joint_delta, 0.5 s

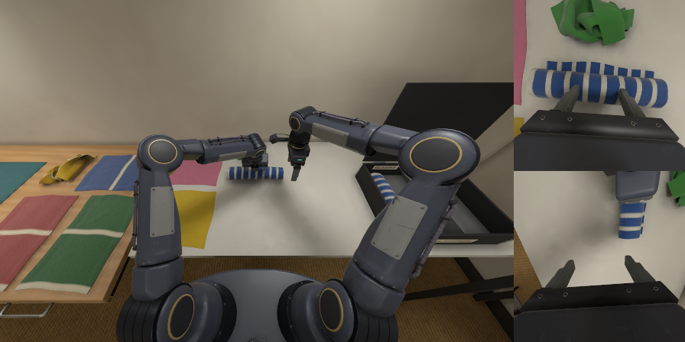R joints 7 38 33 83 -39 76 -55, 516 -143 172, 0 0 -100, 100 1 0, 95. L joints -4 60 34 77 -70 58 62, 608 9 69, 34 0 -94, 1 -100 0, 75. Torso joints 496. Base. Head 0 49. Camera 52 0 687, 66 0 -75, 0 -100 0

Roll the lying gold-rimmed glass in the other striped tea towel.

R500500500499500501500500 L494534499418514514443500 B500500500 E499500
